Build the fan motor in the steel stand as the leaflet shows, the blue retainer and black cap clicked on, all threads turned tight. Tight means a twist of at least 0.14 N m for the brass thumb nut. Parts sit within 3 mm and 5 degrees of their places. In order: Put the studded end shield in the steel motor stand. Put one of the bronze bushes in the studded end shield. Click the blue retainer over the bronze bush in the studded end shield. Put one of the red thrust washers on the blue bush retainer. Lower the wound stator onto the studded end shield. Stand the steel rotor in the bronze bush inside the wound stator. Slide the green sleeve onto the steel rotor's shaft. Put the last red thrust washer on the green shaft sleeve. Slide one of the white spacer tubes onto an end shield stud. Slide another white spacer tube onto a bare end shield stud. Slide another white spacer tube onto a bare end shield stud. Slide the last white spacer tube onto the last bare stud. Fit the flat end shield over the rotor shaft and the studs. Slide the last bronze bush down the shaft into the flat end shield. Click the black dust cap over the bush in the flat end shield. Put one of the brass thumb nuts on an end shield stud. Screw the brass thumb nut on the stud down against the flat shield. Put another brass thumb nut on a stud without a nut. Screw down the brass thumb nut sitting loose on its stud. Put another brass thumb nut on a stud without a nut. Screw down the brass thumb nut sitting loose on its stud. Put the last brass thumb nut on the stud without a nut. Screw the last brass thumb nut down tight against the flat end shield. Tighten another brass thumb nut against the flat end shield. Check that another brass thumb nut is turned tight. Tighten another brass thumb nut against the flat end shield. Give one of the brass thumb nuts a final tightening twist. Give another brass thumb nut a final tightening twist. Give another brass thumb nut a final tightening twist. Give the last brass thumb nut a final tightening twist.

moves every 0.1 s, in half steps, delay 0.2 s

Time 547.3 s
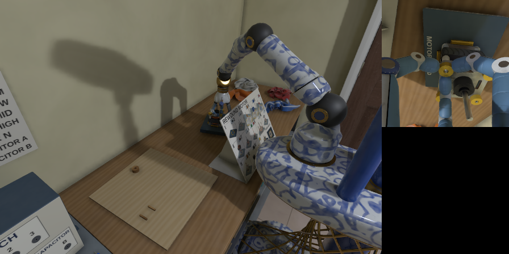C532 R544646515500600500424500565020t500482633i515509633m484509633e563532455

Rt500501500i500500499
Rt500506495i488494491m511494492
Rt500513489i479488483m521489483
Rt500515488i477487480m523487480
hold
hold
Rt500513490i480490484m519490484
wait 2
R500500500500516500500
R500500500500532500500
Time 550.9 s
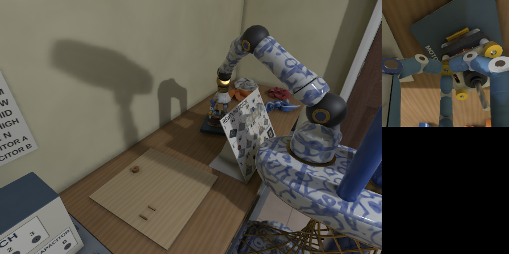C532 R543646515500600500473500596014t500487632i514506633m487509633e559533452

R502500500500510500500
R502500500500510500500
R502500500500510498500i469493475m523481474
R500500500500510498500
R502500500500510500500
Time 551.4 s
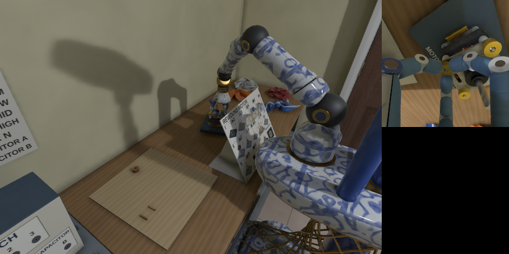C532 R543646515500600500480500598014t500487632i515506633m487509633e558533452

R502500500500510500500
R502500500500510500500
hold
Rt500517485i469494475m523480473
hold
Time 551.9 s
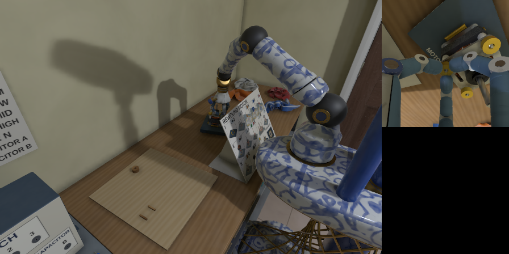C532 R543646515500600500487500599014t500487632i514506633m487509633e558533452

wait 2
Rt500509493i482496488m514489488
Rt500499500i499500500m501500500
Ri501500500m499500500
Rt500498500i501501500m498501500
Rt500498500i501502500m497501500
Rt500497500i502502500m497501500
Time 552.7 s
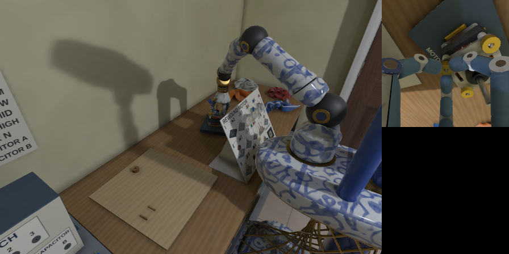C532 R544645515500600500488500599015t500486632i516506633m487510633e558533452

Rt500495500i503504500m496501500
Rt500495500i503504499
Ri501503500m498500500
Ri500501500
hold
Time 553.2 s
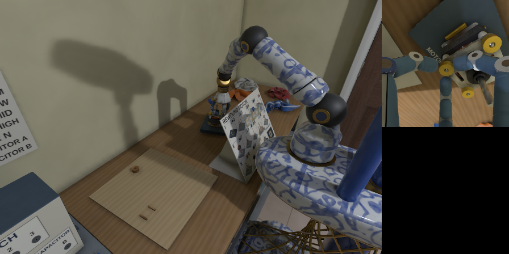C532 R544646515500600500488500599025t500480632i519510633m482511633e558534452

hold
R500502500500460500500
R500502500500418500500
R500500500500406500500e520492511
R500498500500412500500
R500498500500446500500
R500500500
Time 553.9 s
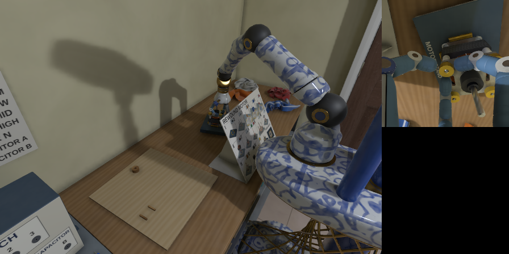C532 R544646515500600500450500587026t500479632i519510633m482511633e561532454

hold
R500500498500500500500
hold
R500500500
Rt500503501i497499500m503498500
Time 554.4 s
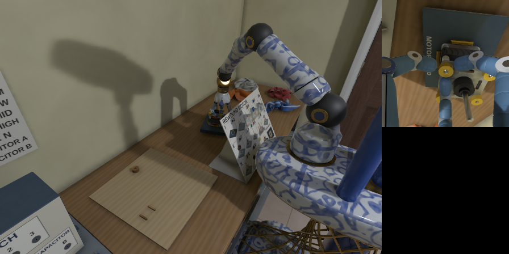C532 R544646515500600500424499566026t500479632i519510633m482511633e563532455

Rt500505501i495498500m504497500
Rt500505500i495498500m504497500
Rt500504500i495497500m505497500
Rt500504500i498498500m500500499
Rt500504500i500500499
